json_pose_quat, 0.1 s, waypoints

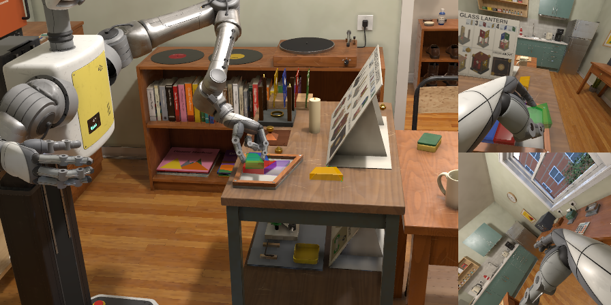R 296 -466 344, 83 55 -10, 55 -83 -3, 104, tips 9 -10 133, 25 112 135, 7 113 135, -11 113 131. L 537 90 80, 21 -63 -75, -94 -33 1, 23, tips 14 -24 134, 16 -77 135, 7 -49 67, -11 -46 60. Base. Camera 820 -1453 827, -20 88 -42, 98 20 -5
{"right": {"position": [0.296, -0.466, 0.344], "rotation": [0.202, -0.713, -0.205, -0.639], "gripper": 0.104, "thumb": [0.009, -0.010, 0.133], "index": [0.025, 0.112, 0.135], "middle": [0.007, 0.113, 0.135], "ring": [-0.011, 0.113, 0.131]}, "left": {"position": [0.537, 0.090, 0.080], "rotation": [0.210, 0.765, -0.538, 0.287], "gripper": 0.023, "thumb": [0.014, -0.024, 0.134], "index": [0.016, -0.077, 0.135], "middle": [0.007, -0.049, 0.067], "ring": [-0.011, -0.046, 0.060]}, "base": [0.000, 0.000, 0.000]}

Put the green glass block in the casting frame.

{"right": {"rotation": [0.201, -0.713, -0.205, -0.639]}, "left": {"position": [0.521, 0.094, 0.070], "rotation": [0.224, 0.742, -0.567, 0.279], "gripper": 0.008, "thumb": [0.016, -0.044, 0.129], "index": [0.019, -0.058, 0.131], "middle": [0.007, -0.048, 0.069]}, "base": [0.000, -0.001, 0.000]}
